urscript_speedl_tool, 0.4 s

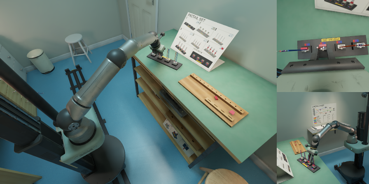R 132 638 919, 33 87 38, 75 0 -66, 24. Base. Camera 697, -6 77 64, 100 8 0

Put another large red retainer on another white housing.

speedl(in_tool([-0.016, 0.000, 0.006, 0.00, -0.02, -0.02]), a=5)
rq_move(254)
set_base([0.000, 0.000, 0.000])
